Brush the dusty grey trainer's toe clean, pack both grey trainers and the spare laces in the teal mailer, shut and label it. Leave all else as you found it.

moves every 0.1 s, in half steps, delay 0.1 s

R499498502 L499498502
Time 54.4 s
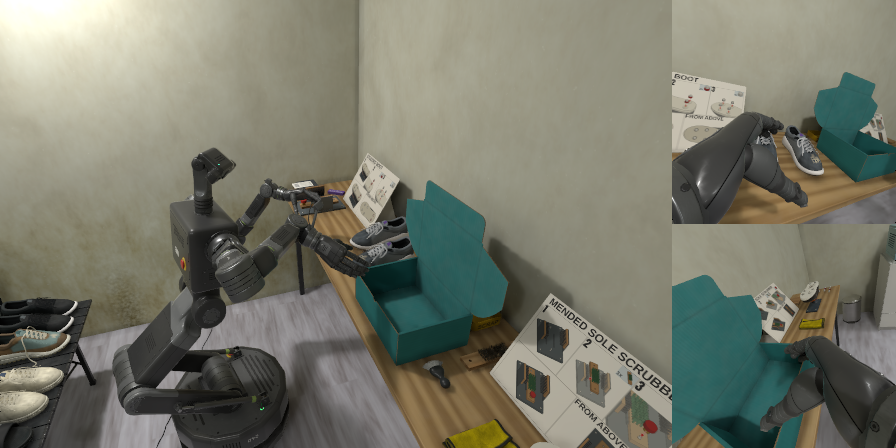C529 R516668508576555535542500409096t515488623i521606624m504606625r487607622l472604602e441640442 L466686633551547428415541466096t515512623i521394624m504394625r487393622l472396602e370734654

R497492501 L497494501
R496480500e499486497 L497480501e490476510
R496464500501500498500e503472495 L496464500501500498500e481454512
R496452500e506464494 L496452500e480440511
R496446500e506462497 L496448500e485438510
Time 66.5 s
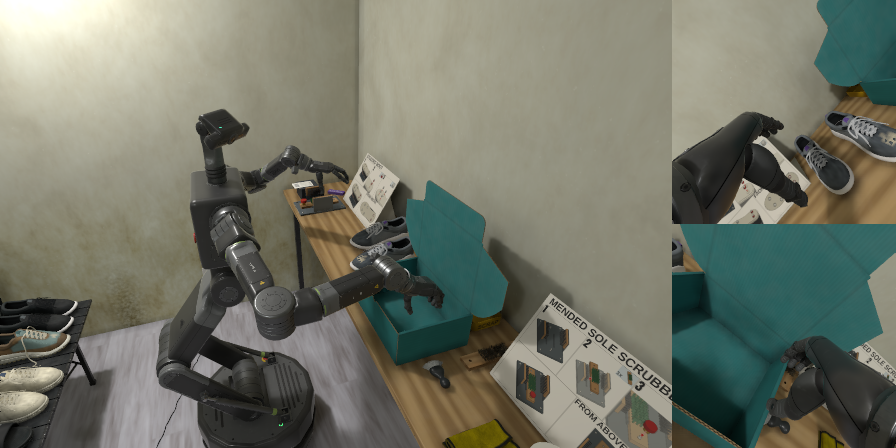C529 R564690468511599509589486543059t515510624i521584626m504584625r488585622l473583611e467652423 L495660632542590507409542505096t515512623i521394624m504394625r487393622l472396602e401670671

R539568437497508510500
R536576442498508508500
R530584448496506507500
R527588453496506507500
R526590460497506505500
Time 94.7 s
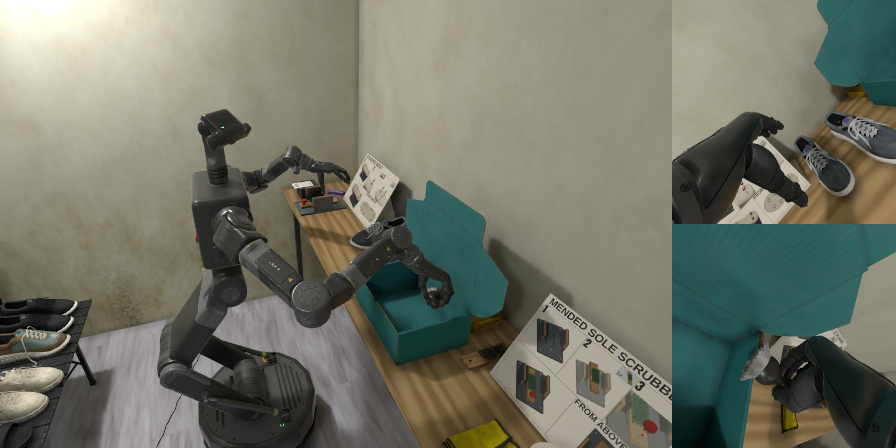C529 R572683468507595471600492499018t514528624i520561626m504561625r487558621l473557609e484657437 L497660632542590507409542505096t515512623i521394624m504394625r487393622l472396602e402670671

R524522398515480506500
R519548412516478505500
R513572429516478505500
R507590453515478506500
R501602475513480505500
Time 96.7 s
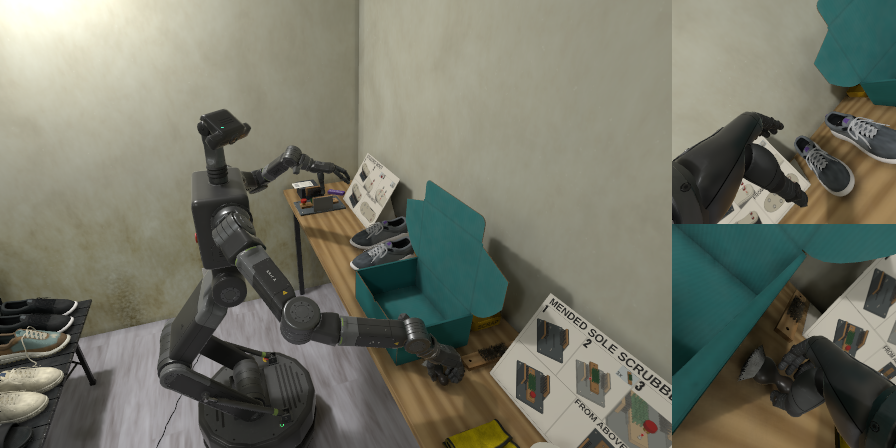C529 R576733447503600495595498531037t514519624i520572625m504571625r487569621l473570609e476668435 L497660632542590507409542505096t515512623i521394624m504394625r487393622l472396602e402670671

Rr500507500
Rt501500500m500501500
hold
R499496502
R498496503
Ri501500500
R497496501
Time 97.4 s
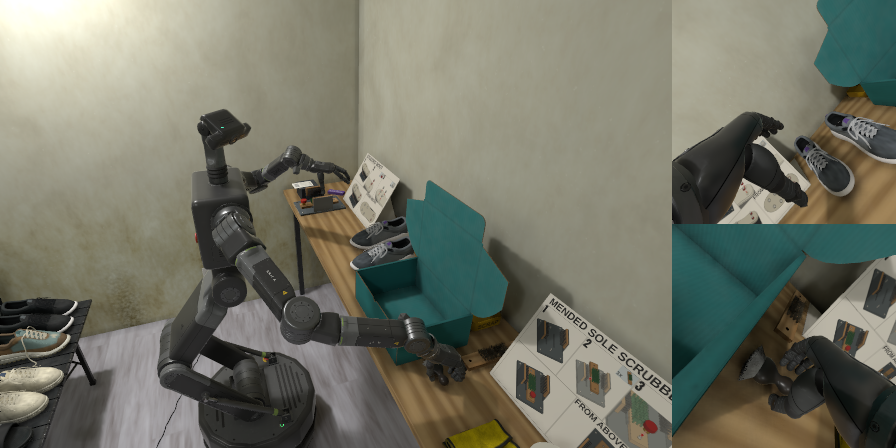C529 R576732447503600495595498531047t515516624i520577625m504578625r487578621l473580609e476668435 L497660632542590507409542505096t515512623i521394624m504394625r487393622l472396602e402670671

hold
hold
R499476502 L513516517506512501500
R499452502t500497500i500503500m500503500r500503500l500503500 L528534532512526503500
R497436505t500492500i500509500m500508500r500509500l500509500 L532542540516530505500
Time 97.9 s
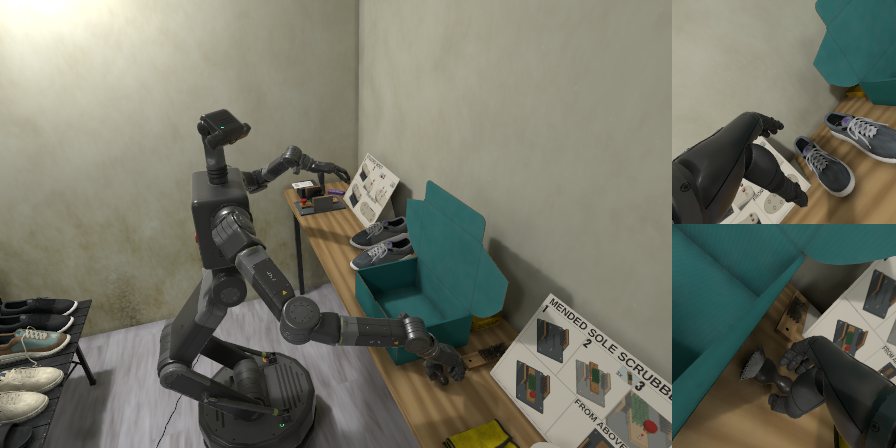C529 R576731447503600495595498531046t515516624i521577625m504578625r487578621l473580609e476667434 L498662633542590507409542509096t515512623i521394624m504394625r487393622l472396602e401669671

R491430511500498500500t500486500i500514500m500513500r500514500l500513498 L532540540516530505500
R487420518501494498500t500483500i500516500m500516500r500515500l500514496 L532538540517530503500
R482412527499492497500t500482500i499513501m500517500r500517500l500510496 L532538540515530502500
R474410536499490497500t500485499i500513499m500515500r500515500l499512494 L532540537514530504500
R469408542499488497500i500508498l499508496 L533540538516530505500
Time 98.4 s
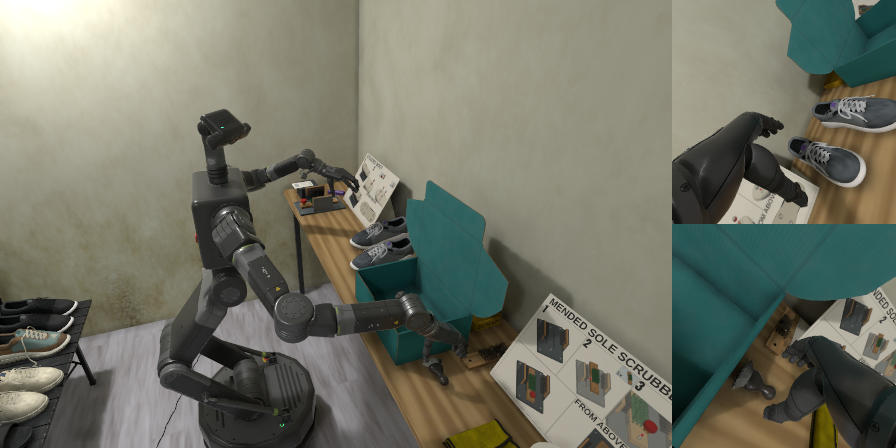C529 R573709451505600495594497535091t515493624i521600626m504600626r487601622l473598606e472657427 L508674644540591508416533542096t515512623i521394624m504394625r487393622l472396602e401668671

R465412549500486496500 L533540538517530503500
R463414555500484496500 L533542538517532503500
R459422559499482497500 L532540540517530503500
R456432564500480496500 L532538537517530503500
R451448573500478496500 L532540537517530503500
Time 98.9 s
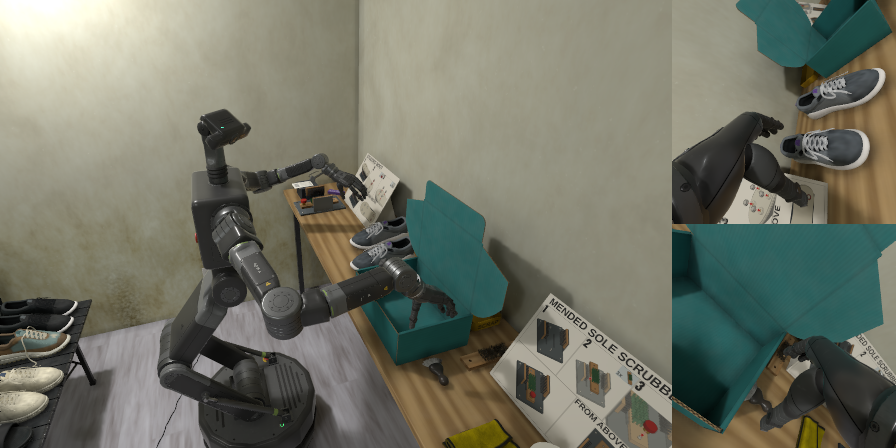C529 R563687465510599495587494548096t515488623i521602625m504606625r487607622l472604602e468650422 L517685654540591510431522568096t515512623i521394624m504394625r487393622l472396602e411670669

R445468579500476496500 L531538534516528505500
R445500579499476495500e491488492 L519522523511518502500
R452526571499480495500
R468522544502488497500
R486508515
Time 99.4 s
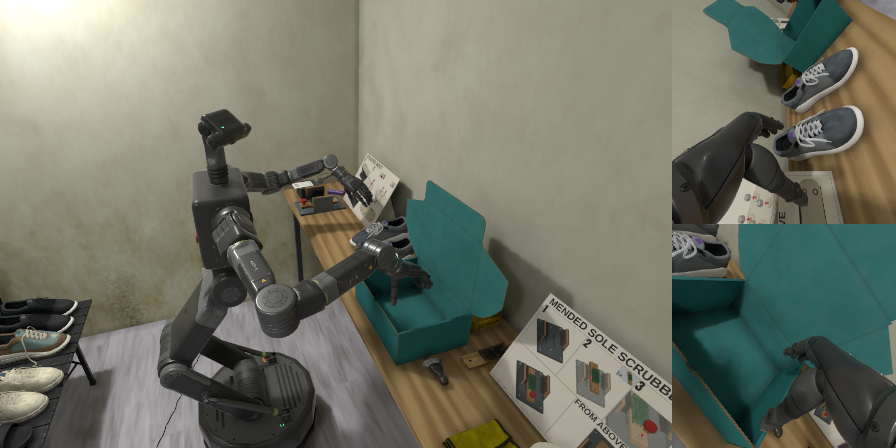C529 R551686485516599496576490565096t515488623i521602625m504606625r487607622l472604602e466648420 L523692660540591512443514581096t515512623i521394624m504394625r487393622l472396602e418669666

hold
hold
hold
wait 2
L496498502
hold
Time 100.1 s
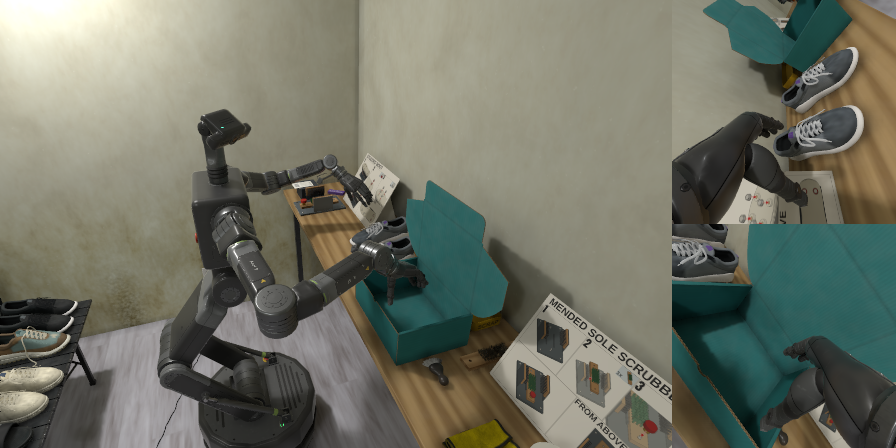C529 R550686485516599498575489565096t515488623i521602625m504606625r487607622l472604602e466648420 L523692660540591512443514581096t515512623i521394624m504394625r487393622l472396602e418669666

hold
hold
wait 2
B501498500
B506490501
B513477502
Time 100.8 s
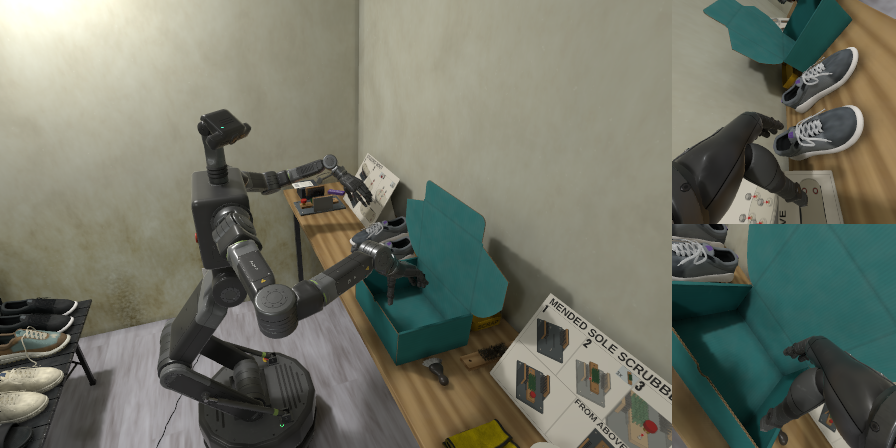C529 R551686485516599498575489565096t515488623i521602625m504606625r487607622l472604602e466648420 L523692660540591512443515581096t515512623i521394624m504394625r487393622l472396602e418669666

L506498494 B520465504
B525457505
B526454505
B524458504
L493498508500500500500 B519468503
